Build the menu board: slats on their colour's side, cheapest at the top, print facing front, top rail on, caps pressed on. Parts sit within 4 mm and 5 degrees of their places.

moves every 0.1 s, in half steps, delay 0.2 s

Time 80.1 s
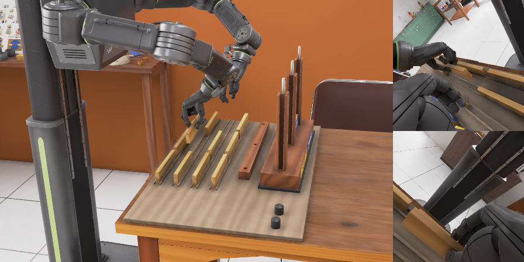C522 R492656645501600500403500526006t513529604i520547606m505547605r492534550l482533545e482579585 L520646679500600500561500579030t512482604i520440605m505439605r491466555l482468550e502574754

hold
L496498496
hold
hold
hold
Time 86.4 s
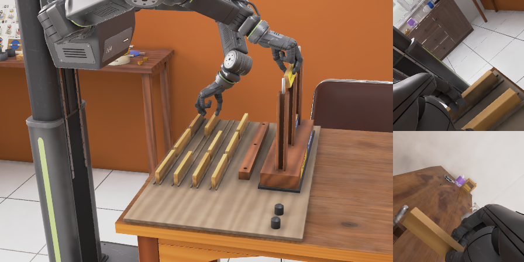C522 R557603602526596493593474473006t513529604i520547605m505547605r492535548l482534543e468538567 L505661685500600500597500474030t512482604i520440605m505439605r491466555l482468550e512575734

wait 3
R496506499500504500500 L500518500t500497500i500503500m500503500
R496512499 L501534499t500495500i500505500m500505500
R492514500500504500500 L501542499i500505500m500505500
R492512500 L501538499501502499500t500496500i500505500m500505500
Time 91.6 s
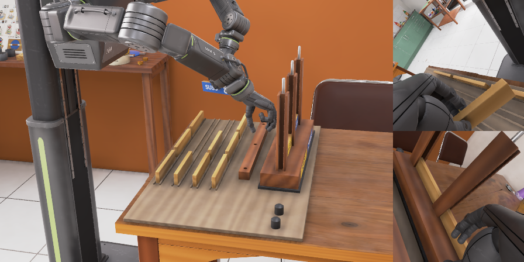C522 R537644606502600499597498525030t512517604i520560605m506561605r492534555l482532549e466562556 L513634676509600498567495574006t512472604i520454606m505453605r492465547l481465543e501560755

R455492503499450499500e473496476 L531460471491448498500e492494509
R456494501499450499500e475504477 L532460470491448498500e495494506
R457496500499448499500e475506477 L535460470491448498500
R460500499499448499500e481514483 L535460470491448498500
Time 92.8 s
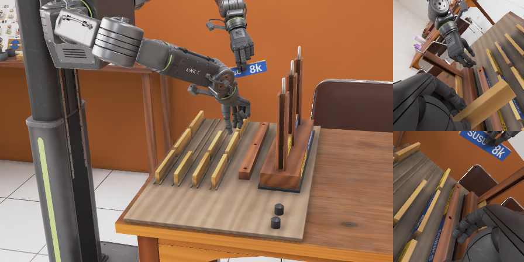C522 R519643605505600499546499589030t512517604i520560605m506561605r492534555l482532550e454568545 L530616662516599496489506599006t512472604i520454606m505453605r492465547l481465543e500553755

R475510492496448499500 L544468469489446498500
R478510491496448499500e509518508 L544470469489446498500
R478512491496448499500e512516511 L545470468486448498500
R481512491496448499500e513512512 L546472469486448498500
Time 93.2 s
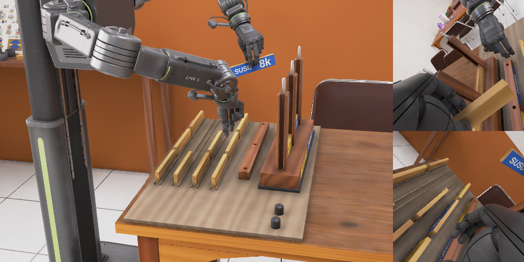C522 R515644604506600498519501598030t512517604i520560605m506561605r492534555l482532550e453573544 L537612657518598495462512592006t512472604i520454606m505453605r492465547l481465543e502552751

R481514491496448499500e521512516 L548474470486448498500
R484514491497448500500 L547476472486448498500
R485516490496450499500 L548478473486448498500e524500449
R485516490496450499500 L548478473486448498500
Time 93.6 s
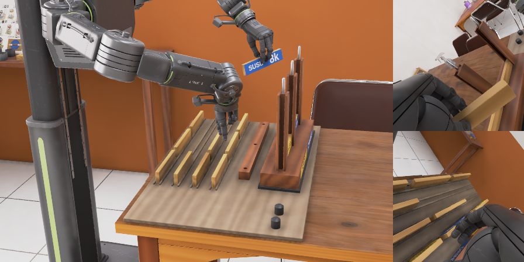C522 R512647603508600498491503600030t512517604i520560605m506561605r492534555l482532550e454575546 L545607652520598494438518576006t512472604i520454606m505453605r492465547l481465543e506552745

R485518490494450500500 L550482474486448498500
R487518491494448500500e527504524 L550484474486450498500
R490518491494448500500e530500527 L552486474486450498500
R492518491494448500500e533500529 L555488474489454498500
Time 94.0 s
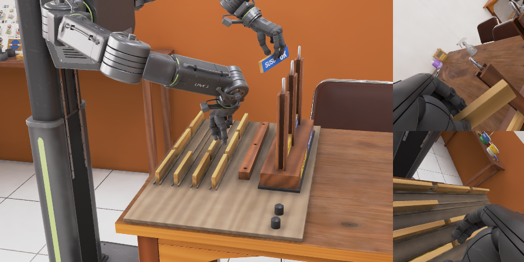C522 R510649601509600498464505593030t512517604i520560605m506561605r492534555l482532550e457577548 L553604648523597493419523554006t512472604i520454606m505453605r492465547l481465543e510552737

R491520492494450500500e534500531 L561490474491468498500t503483494r500499500
R492520491494450500500e532494531 L561492477496482499500
R494520492493450499500e536488535 L546494485
R495520493493448499500e536484538 L526496491
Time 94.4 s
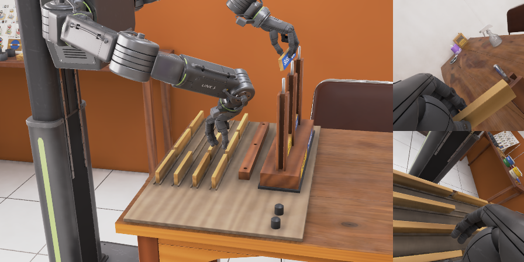C522 R509653599509600498439507579030t512517604i520560605m506561605r492534555l482532550e462577552 L562603644525597492409526531006t512472604i520454606m505453605r492464547l481465543e513553728

R495522493493448499500e539490540
R495522493493448499500e538490542
R498522493493450499500e535490542
R498522493494452500500e531492541
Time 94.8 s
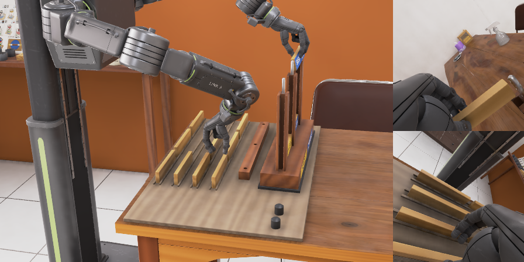C522 R508656598510599497420510559030t512517604i520560605m506561605r492534555l482532550e467575557 L568602641525597493408526528006t512472604i520454606m505453605r492464547l481465543e514553724

R500520494494458500500e525498535
R498516496496466499500e517504526
R499510499496478499500
R499504499499488499500
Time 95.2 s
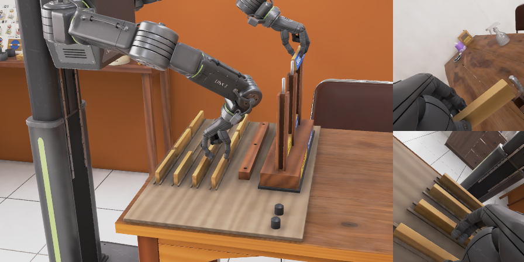C522 R508660597511599497407511536030t512517604i520560605m506561605r492534555l482532550e472574563 L569602641525596493408526528006t512472604i520454606m505453605r492464547l481465543e514553724

hold
hold
hold
hold
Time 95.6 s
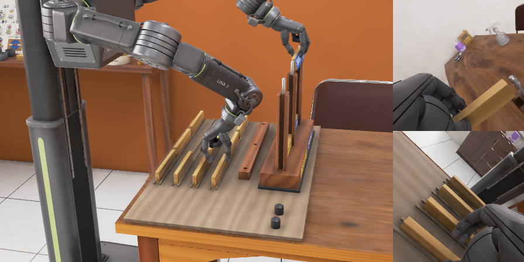C522 R509661596512599497404512526030t512517604i520560605m506561605r492534555l482532550e473574565 L569602641525596492408526528006t512472604i520454606m505453605r492464547l481465543e514552724

R497516500t501505500i500495500m500495500 L496500502497498500500
R500532500 L496504502497496500500
R500542500i500494500m500494500 L495506503494494500500
R500538500t500504500i500494500m500494500 L496506502496494502500
R499524499i500494500m500494500 L496506502497494500500
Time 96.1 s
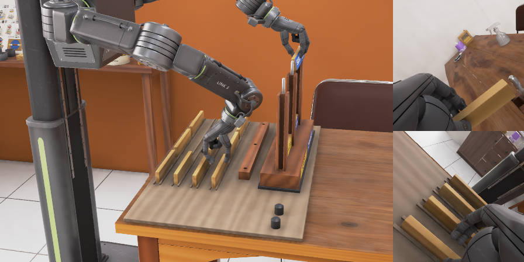C522 R509663596512599497404512526023t513521604i520557606m506557605r492534555l482532550e473576565 L568602641525596492407527527006t512472604i520454606m505453605r492464547l481465543e514553724

Rt500504500i500494500m500494500 L496506502
R497504500t500504500i500494500m500494500 L493508502
Rt500504500i500494500m500494500 L492508503
R496500502t500501500m500498499 L489506503
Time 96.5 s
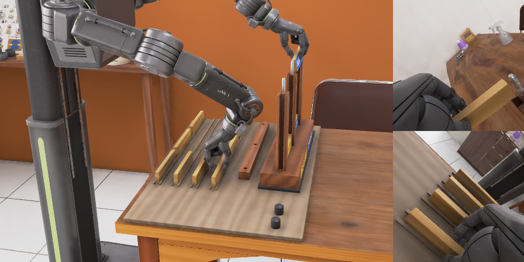C522 R509668596512599497404512526013t513525604i520550606m506550606r492534555l482532550e473579567 L568604642525596491407527523006t512472604i520454606m505453605r492464547l481465543e514554724

R496500502t500506498i499496498m499497498 L488504505
Rt501513496i499494497m499495497r500500498l500500498 L486504504
R497496500499500501500t502518494i498493496m499493496l501500498 L486504504499500501500
R493472502t502516495r500500497 L490506502502500507500
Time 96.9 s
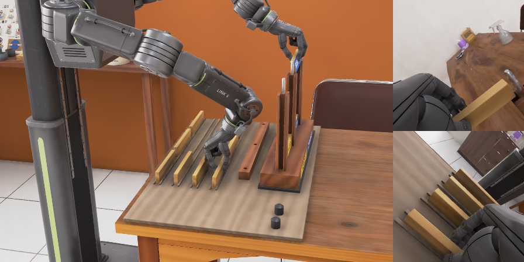C522 R509668596512599497404512526009t513525605i520546606m506547605r492534555l482532550e473579567 L567605642525596491406527523006t512472604i520454606m505453605r492464547l481465543e514554724

R490446502t502516495i498491497m500492497l501501498e496460486 L497508500504500517500
R483428504r500500498 L505512497509500526500
R479428505r500500498l500500498 L512516495510500533500
R482448505 L512526495509500532500
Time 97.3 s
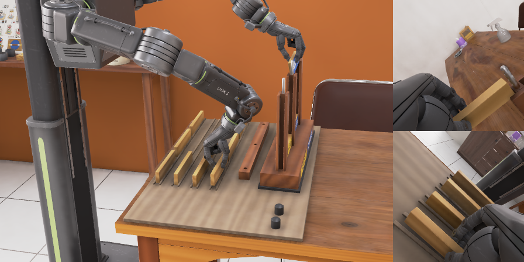C522 R508665597511599497404512526006t513528604i520547605m505547605r492534553l483533548e473577566 L566606642522597492406524523006t512472604i520454606m505453605r492464547l481465543e514555724

Rt501516494i498491496m499492495r500500498l500500498 L508540497507500525500
L504568498504500517500e507528474
Rr500500498l500501498 L500594500e506540481
L499616501e507556480
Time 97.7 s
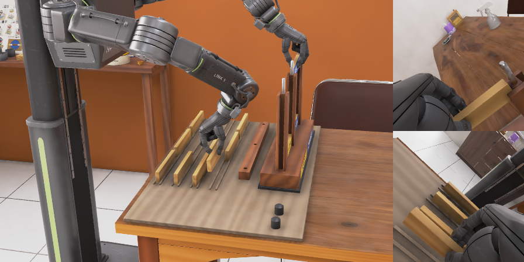C522 R506656597512599497404512526006t513528604i520546606m506547606r492533551l482533546e472571562 L567610642506600497403506524006t512472604i520454606m505453605r492464547l481465543e515555720

R497498500 L499630501e506566481
Rr500501499l500501499 L497634500e504574477
L496632502e502574477
L496610502e499562480
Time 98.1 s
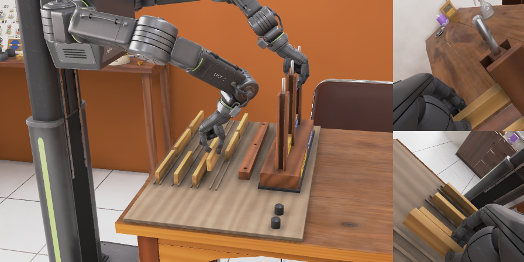C522 R506656597511599497404512526006t513528604i520546605m506547605r492533549l482534544e471571562 L568627642502600498403502524006t512472604i520454606m505453605r492464547l481465543e516563717

L496582502
Rr499501499l500501500 L496550502
hold
L497508500
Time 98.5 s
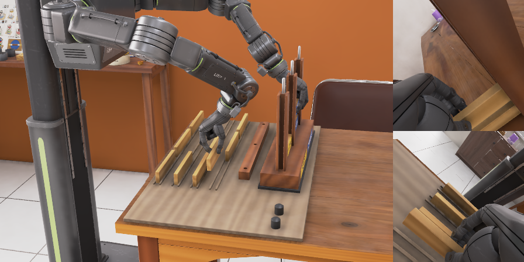C522 R506656597511599497404512526006t513528604i520546605m506547605r492534548l482535543e471570562 L568645642501600497403502524006t512472604i520454606m505453605r492464547l481465543e517573714

hold
hold
hold
R499492501501510499500 L499498501t502491497i499505498m500504498
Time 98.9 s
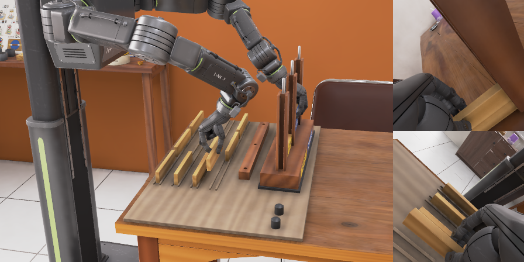C522 R505656597511599497404512526006t513528604i520546605m506547605r491535547l482535543e471570562 L567648642502600497403502524006t512472604i520454606m505453605r492464547l481465543e516575713

R499484501503524497500 L499496501t500499500i500500501m500500501
R499476501504536496500 Lt500501500i500499500m500499500
R497472503505544497500e479484473 Lt500501500i500498500m500498500
R497468503505550497500 Lt500502499i500498499m500498499
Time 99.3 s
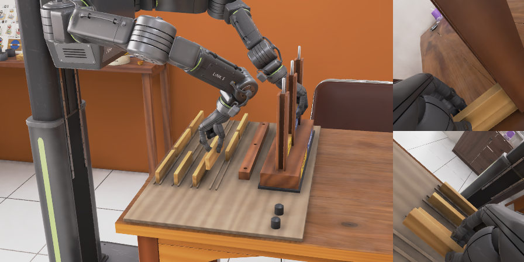C522 R506655597512599496406512533006t513528604i520546605m506547605r491535547l482535543e471570561 L567648642502600497403502524008t512473605i520453606m505452606r492464547l481465543e516574713

R499466504505552497500 L497492500t500502500i500497500m500497500
R500464506507552495500 L493466502500502500500t500508500i500490500m500491500r500501503l500501503
R502462507508552497500 L487442502501508499500t500509500i500489500m500490500
R505462507508552497500 L469438510501522499500t501506500m500492500r500502506l501502505
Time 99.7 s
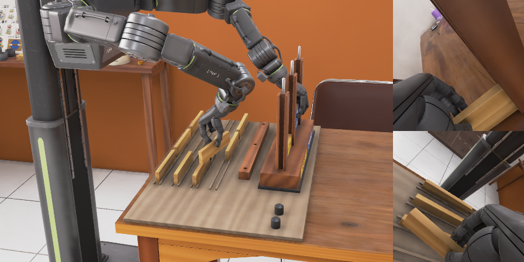C522 R506650598513599496419513557006t513528604i520546605m506547605r491535547l482535543e467567556 L567648642502600497403502524014t512475604i520450606m505449605r492464547l481465543e516574714

R505462507508554497500e472484475 L453450517501536499500t501502500r500500503l500500503e493460556
R506462508507554495500e475480477 L436466524501546499500r500500503l501502503
R509460508507554495500e472474478 L431476527500550500500r500500502l501501502
R510460509507552495500 L428480527500552500500l501501502
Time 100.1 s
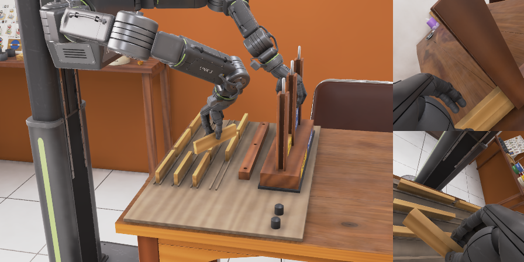C522 R507644598514599496438512578006t513528604i520546605m506547605r491535547l482535543e461565551 L563639643502600498407503536030t513482604i520440606m505440605r492465552l481466548e516569719

R512460508508552497500 L427486528501554501500r500500502
R512460508508552497500 L428488530503554500500r500500501
R513460509508552497500 L430490531501554501500
R515460510510552495500 L431492532500554500500r500501501
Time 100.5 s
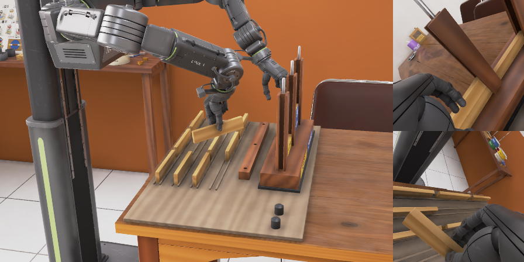C522 R509638600515599496464510593006t513528604i520546605m506547605r491535547l482535543e457561547 L552636647502600498420503560030t513482604i520440606m505440605r492466555l482468550e514565729

R518460510508552494500e478472489 L431494532500554500500e479474548
R519460509508552494500e483470493 L430496534500554500500
R519458509507552495500 L433498534503554500500
R519460509508552497500t503516495m499492497r500501499e483476493 L434500535501554501500e478486540
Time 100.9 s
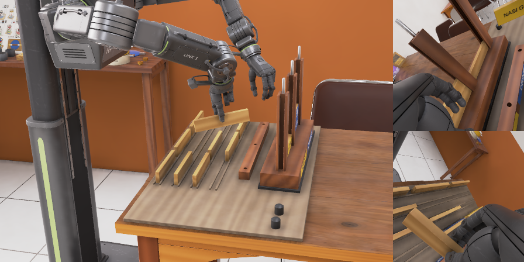C522 R511632601516599495491506599006t513528604i520546605m506547605r491535547l482535543e452558545 L542635652502600498441503581030t513482604i520440606m505440605r492466556l482468550e511563738

R522460509510552495500e484478494 L435502533501554501500e478498540
R522460509510552495500e487478496 L437504535500554500500e474514544
R525460508510552495500e490476499 L437506535500554500500e477518538
R525460508510552495500e493480502 L438508536500554500500
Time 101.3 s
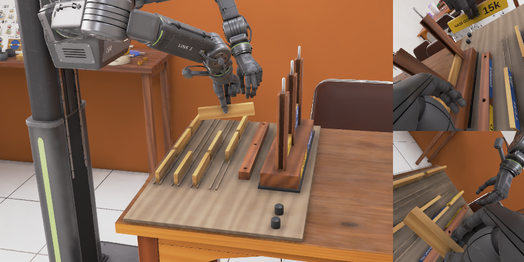C522 R515626602516599495520502598006t514528604i520547606m506546606r491536547l482536543e450553544 L531635657502600498467502594030t513482604i520440606m505440605r492466556l482468550e507560745

R526462510510552495500e496484502 L440508535500554500500
R527462508510552495500e499484504 L441510536501554501500
R530464508510552495500e502490504 L442512534503554500500
R532464507510552495500e503498503 L445514534503554500500
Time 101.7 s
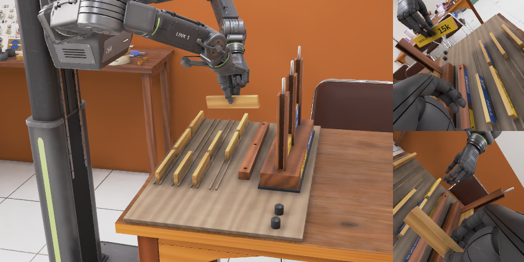C522 R519620604517598495547497588006t514528604i520547606m506546606r491536547l482536543e448549543 L522637663502600498495502600030t513482604i520440606m505440605r492466556l482468550e504562751

R533464508511552494500e506504502 L445516534500554500500
R533466505511554494500 L448516534500554500500
R536466505511554494500 L451518534500554500500
R536468505511554494500 L452518532500554500500
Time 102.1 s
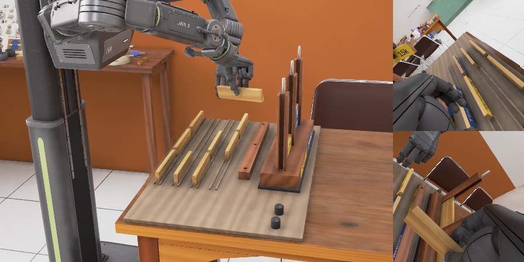C522 R525615605518598495569491572006t514528604i520547606m506546606r491536547l482536543e448548544 L514639669501600499524501597030t513482604i520440606m505440605r492466556l482468550e501565755

R537470504511554494500t501516494m498492496 L455520532501554501500
R538472502511554494500 L458520532501554501500
R540472501511552494500 L459520531503554500500
R541474499510552495500 L461522529501554499500e507506493
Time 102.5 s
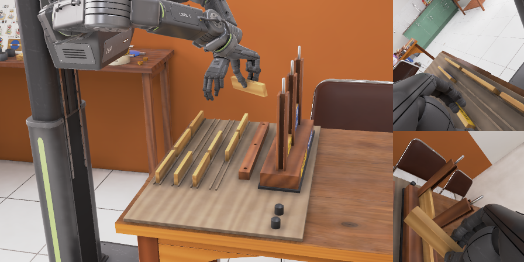C522 R531610605519598495586486548006t513528604i520547606m505546606r491536547l482536543e450549545 L507642674501600499551501586030t513482604i520440606m505440605r492466556l482468550e499568757

R541474499510552495500 L462524528501554499500
R542476498510552495500 L465524528501554501500
R542480498511552494500 L468526527501552501500
R545482495511552494500e540500536 L470526527501552501500
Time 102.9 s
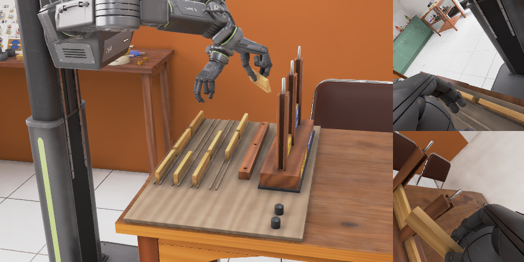C522 R538606605520598495596482521006t513528604i520547606m504546606r491536547l482536543e455550548 L501646678501600499574500567030t513482604i520440606m505440605r492466556l482468550e500570757

R545484495509552492500e542498540 L473526524500552500500
R548486492509552492500 L474526523501554501500
R551486491508548494500 L477526520501554499500
R557490487507536495500 L481526518503554500500e523506465
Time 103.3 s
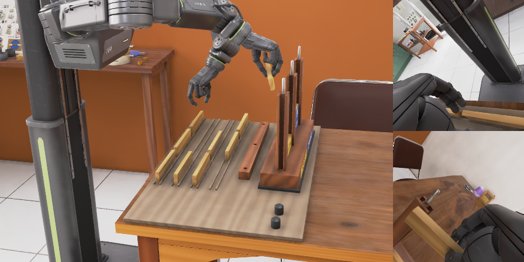C522 R545604604521598494597479492006t513528604i520547606m504546606r491536547l482536543e461550553 L496650683501600499590500544030t513482604i520440606m505440605r492466556l482468550e502572754

R561492485 L484526518501552499500e523504462
R547494486 L487528515501552501500e522510463
R526496491 L488528513501552501500e523510459
L491528510501554501500e526506453
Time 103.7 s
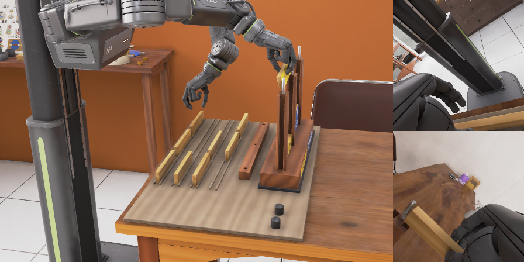C522 R554603602522597494594478473006t513528604i520547606m504546606r491536547l482536543e467551559 L494654686501600500599500516030t513482604i520440606m505440605r492466556l482468550e505574750

L493526507500552500500e525502450
Rt500515495 L498522506500546500500
L499518504501536499500
L497512503501524499500
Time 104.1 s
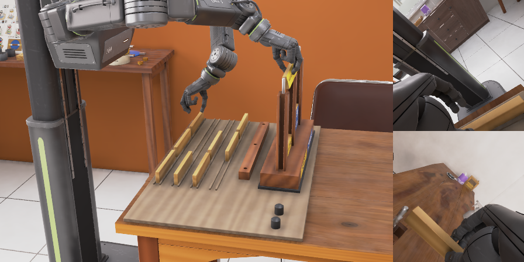C522 R557602602522597494594477473006t513528604i520547606m504546606r491536547l482536543e468551561 L493659687500600500599500487030t513482604i520440606m505440605r492466556l482468550e508575743

hold
hold
hold
hold
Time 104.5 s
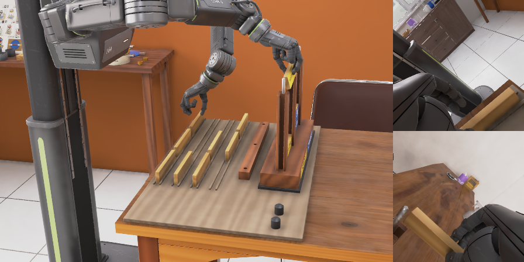C522 R557602602522597494594477473006t512528604i520546605m504546606r491536547l482536543e468551561 L493661688500600500597500474030t513482604i520440606m505440605r492466556l482468550e510575739

R497506500496500502500 L500516500t500495500i500506500m500505500
R494512500492502503500 L501532501
R492514500492502503500 L501540501i500507500m500505500
R490512502 L501536501499498501500t500496500i500507500m500505500
R487508502 L500524500t500496500i500507500m500505500
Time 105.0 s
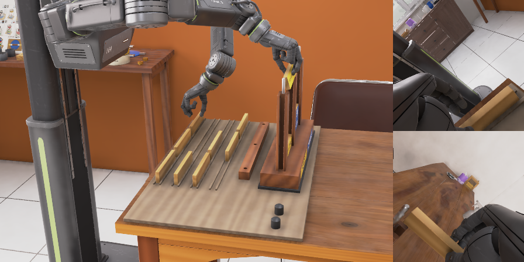C522 R557603602521597492594477473006t512528604i520546605m504546606r491536547l482536543e469551561 L493663688500600500597500474023t513479604i520444606m505443605r492466556l482468550e510577738

R486506504 Li500507499m500505500
R483504504 Lt500496500i500507499m500505500
R485504502 Lt500496500i500506500m500505500
R492506500502500507500 L497500500t500501500i499500500m500506500
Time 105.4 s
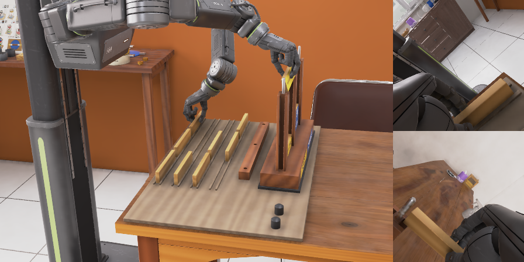C522 R555605602520597490594478473006t512528604i520546605m504546606r491536547l482536543e469552562 L493668688499600500597501475012t513475604i520452606m505449605r492466556l482468550e510580737

R499508499504500517500 L496500502i499500499m500506500
R507512498507500528500 Lt500495499i498507498m500502499
R514518496510500533500 L497496500t501486497i499507498m500502498r500500498l500499499
R515528498511500536500e526510534 L494472500t502479494i499508497m500504497l500500498
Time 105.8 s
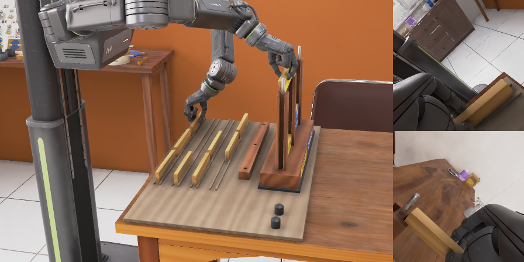C522 R554606602517598490594481473006t512528604i520546605m504546606r491536547l482536543e469552562 L493668688500600500597500475009t513476605i520455606m505455606r492466556l482468550e510580737

R514542496512500535500 L490446502t502479493i498509497m499506497r500500497
R507566498507500525500 L483430504t501481493i497510496m499507496l501500498
R501592499 L479430505r500500498l501499498e495458520
R499616499 L482450505t502483494r500500498e496470513
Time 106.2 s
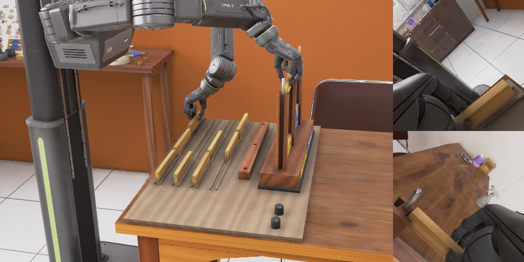C522 R556611602498600496596500472006t512528604i520546605m504546606r491536547l482536543e473553566 L493665688500600500597500475006t513473605i521455606m506454606r492466554l482467548e510578739

R497630497 L487470502r500500498l500500498e499484504
R497636500
R497632500e511570521 Lr500500498l500500498
R496610502
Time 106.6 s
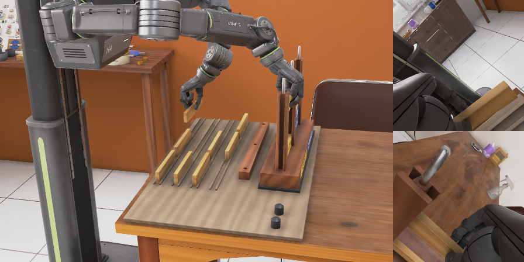C522 R556627602492600497596507472006t512528604i520546605m504546606r491536547l482536543e475562568 L490656689500600500597500475006t512473604i521455606m505453605r492466551l483467546e509573742

R496582502
R496550499 Lt503483494r499499498l500499499
hold
hold
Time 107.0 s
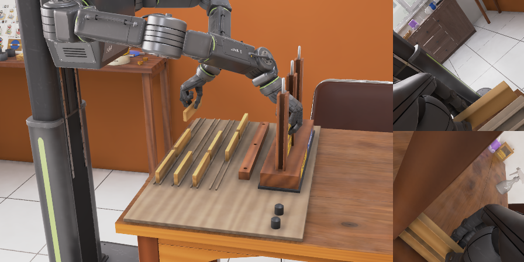C522 R556646602492600497596507472006t512528604i520546605m504546606r491536547l482536543e477572571 L490655689500600500597500475006t512473604i521455606m505453605r492467549l482467544e509572742

hold
R497500500
hold
Rt501512496i499493498m500494497
R497498500t500504499i500498499m500498499 L500492497501490499500
R497496500t500499500i500501500m500501500 L501484496500478497500
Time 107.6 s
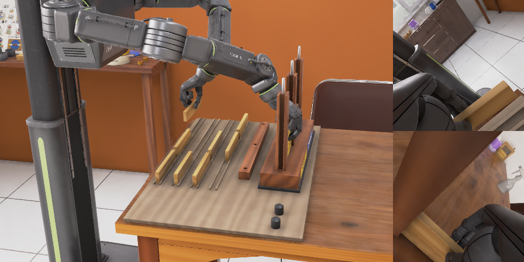C522 R556649602492600497596507472006t512528604i520546605m504546606r491536547l482536543e477574572 L490656689500600500597500475006t512473605i521455606m505454605r491466548l482466543e509572742

Rt500499500m500501500 L505476491498464496500
Rt500498500i500502500m500502500 L506472490498454496500
Rt500498500i500502500m500502500 L508468485498450496500
R497492500t500495500i500507500m500507500r500499501l500499501 L509466481498448496500
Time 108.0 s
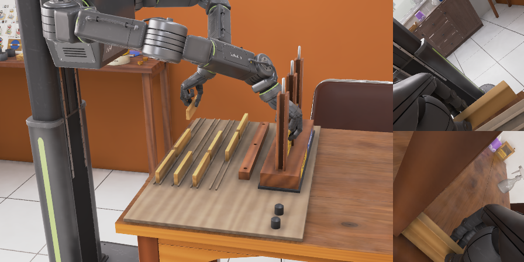C522 R556648602492600497596507472010t512525604i520548606m504548606r491536547l482536543e477573572 L491653688501600500599499487006t512473605i521455606m505454605r491466548l482466543e508571744

R494468500500498500500t500491500i500512500m500512500l500500502 L511466475497448497500
R487442502501494501500t501494500r500500504l500499503 L512464471497448497500
R468438506503480500500t501497500r500499503l501498505 L515464468496448496500
R447448509503466500500m501502499r500499506 L516462464496448496500
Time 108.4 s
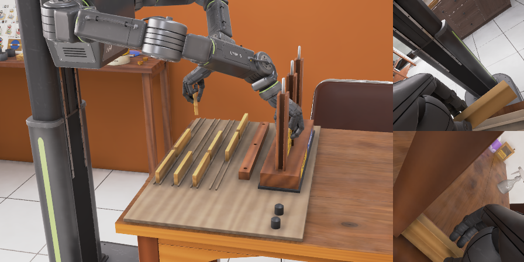C522 R556646602492600497596507473025t512519605i520557606m504557606r491535548l481535544e477573571 L492648685503600499599497515006t512473605i521455606m505454605r491466548l482466543e505570750

R431462511504456498500l500500502e458466439 L517462459496446496500e492484515
R424472510504450498500r500500504l500500501 L517460457496446496500e493480507
R423478509504448498500l500500501 L520460454496446496500
R424482507504448498500r500500501 L523460451494448498500
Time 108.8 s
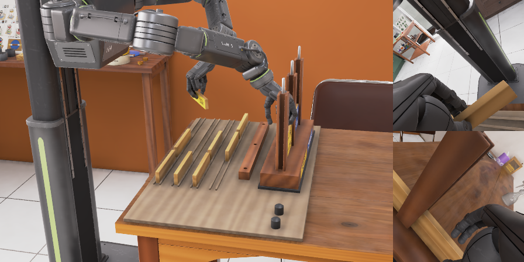C522 R549638603493600497599506490030t513518604i520561606m505561605r492534554l482534548e473567564 L495643680506600499590496543006t512473605i521455606m505454605r491466548l482466543e503568753

R425484506503448500500 L524460449493448496500
R428486503503448500500 L524460446493448496500
R429490498503446500500l501500501 L525460442493448496500
R430492497503446500500 L526460440493448496500e512472481
